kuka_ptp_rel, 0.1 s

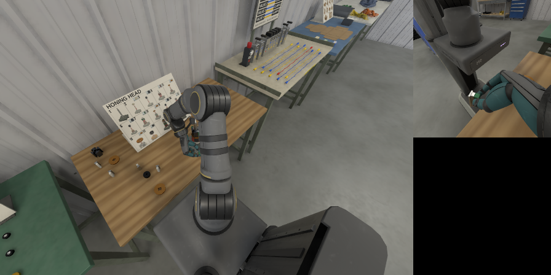R joints 46 39 31 106 -20 86 -97, 281 -138 145, -54 -49 -68, -40 86 -30, 1, tips 13 29 104, 14 47 105, 6 37 54. Torso joints 577. Base. Camera -8 105 762, 42 -43 -80, -72 -70 0

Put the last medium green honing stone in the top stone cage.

PTP_REL {A1 -1.56, A2 0.28, A3 0.89, A4 -1.07, A5 -3.56, A6 1.82, A7 -4.43}
GRIP(0.0)
